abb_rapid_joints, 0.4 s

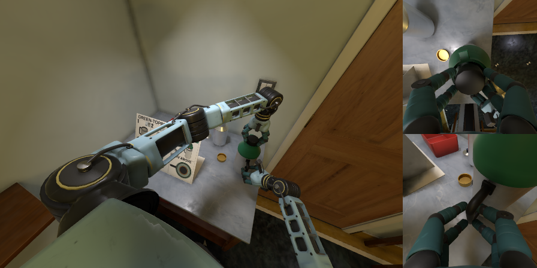R joints 25 2 -41 73 -136 50 -127, 526 101 113, 31 67 -67, 91 -42 0, 6, tips 19 -11 132, 19 11 131, -19 11 131, -19 -11 131. L joints 75 14 -64 49 -116 96 -48, 614 146 255, 0 0 -100, 21 -98 0, 46, tips 18 31 131, 19 -31 131, -19 -30 131, -19 31 131. Torso joints 831. Base. Head 40 45. Camera 117 53 733, 54 45 -71, 64 -76 0
T_ROB_R: MoveAbsJ [25.5,2.0,-40.6,72.7,-135.7,49.9,-127.4], vmax, fine, tool0;
T_ROB_R: g_MoveTo 6.1;
T_ROB_R: Set_thumb [18.6,-10.9,131.5];
T_ROB_R: Set_index [18.6,11.4,131.2];
T_ROB_R: Set_middle [-18.6,11.3,131.2];
T_ROB_R: Set_ring [-18.6,-11.0,131.4];
T_ROB_L: MoveAbsJ [74.6,13.7,-64.3,48.6,-115.6,95.7,-47.7], vmax, fine, tool0;
T_ROB_L: g_MoveTo 45.8;
T_ROB_L: Set_thumb [18.2,31.0,130.9];
T_ROB_L: Set_index [18.6,-31.0,130.7];
T_ROB_L: Set_middle [-18.6,-30.5,131.3];
T_ROB_L: Set_ring [-18.6,30.9,131.1];
Set_torso [831.0];
Set_base [0.0,0.0,0.0];
Set_head [40.1,45.0];

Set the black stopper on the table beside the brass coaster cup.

T_ROB_R: MoveAbsJ [25.5,1.9,-40.6,72.6,-135.7,49.8,-127.4], vmax, fine, tool0;
T_ROB_R: g_MoveTo 6.3;
T_ROB_R: Set_thumb [18.6,-11.6,131.5];
T_ROB_R: Set_index [18.6,11.3,130.9];
T_ROB_R: Set_middle [-18.6,11.3,131.4];
T_ROB_R: Set_ring [-18.6,-10.9,131.5];
T_ROB_L: MoveAbsJ [74.0,13.7,-63.2,48.9,-116.6,95.9,-30.4], vmax, fine, tool0;
T_ROB_L: g_MoveTo 24.6;
T_ROB_L: Set_thumb [18.2,18.2,128.5];
T_ROB_L: Set_index [18.6,-12.2,126.4];
T_ROB_L: Set_middle [-18.6,-10.3,126.3];
T_ROB_L: Set_ring [-18.6,10.9,126.5];
Set_base [-0.1,0.0,0.0];
Set_head [40.0,45.0];
